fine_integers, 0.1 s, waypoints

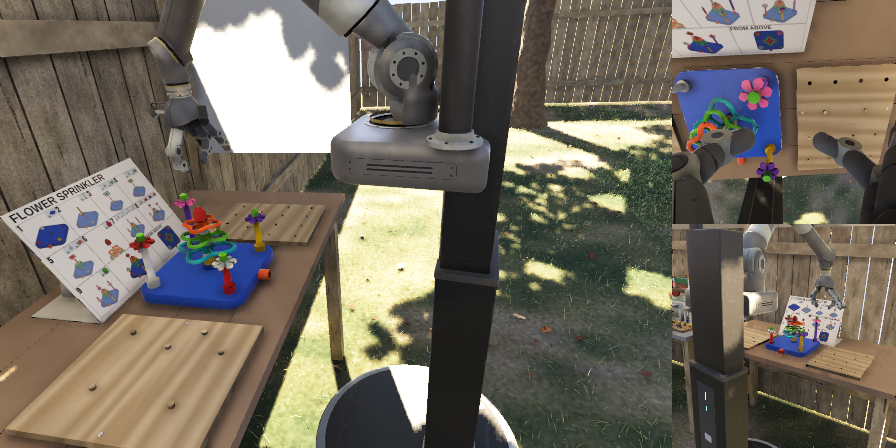R 628 -35 255, 1 -2 -100, 6 -100 2, 60, tips 0 -43 168, 30 118 163, 0 41 171, -30 121 160. Base. Camera -104 833 559, 32 -84 -43, -94 -33 -5
62751,-3483,25520,31194,897,87,6046,0,-4254,16790,3034,11823,16268,0,4122,17058,-3034,12125,15980,0,0,0

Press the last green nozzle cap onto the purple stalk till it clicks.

61197,-6795,26708,30940,-4542,-48,5961,0,-4268,16837,3034,12247,15831,0,4115,17076,-3034,12400,15728,-1,1,-6
